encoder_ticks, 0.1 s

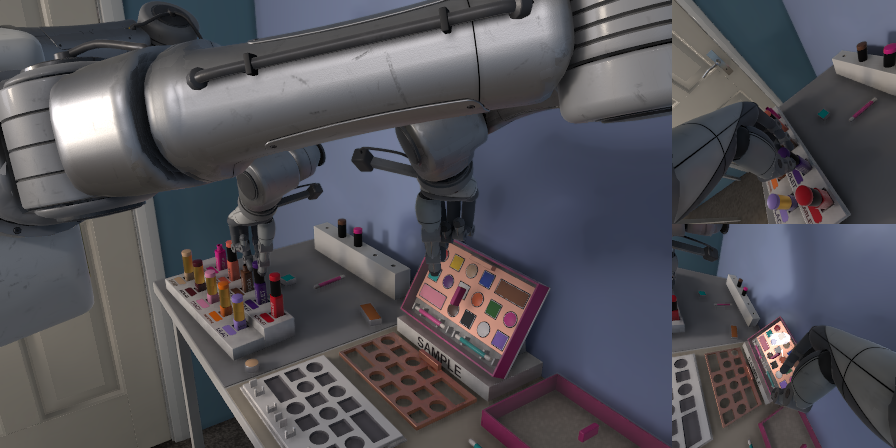R joints 86 86 -94 122 -110 40 -137, 524 -260 250, -1 0 -100, 92 39 -1, 14, tips 15 30 134, 16 72 136, 7 47 80, -11 43 71. L joints 89 32 -104 100 -104 94 -17, 506 121 116, 0 0 -100, -27 -96 0, 10, tips 17 -38 134, 26 -64 135, 6 -65 135, -11 -44 65. Torso joints 791. Camera -79 -683 614, 64 66 -39, 71 -71 -3
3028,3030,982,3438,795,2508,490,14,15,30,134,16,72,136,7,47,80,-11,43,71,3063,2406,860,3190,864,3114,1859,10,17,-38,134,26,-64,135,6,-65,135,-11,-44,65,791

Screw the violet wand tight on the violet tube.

3027,3029,982,3438,793,2507,491,13,15,29,134,16,71,136,7,47,80,-11,43,71,3107,2429,806,3307,717,3024,1707,0,18,-54,128,24,-56,132,6,-56,132,-11,-45,63,792
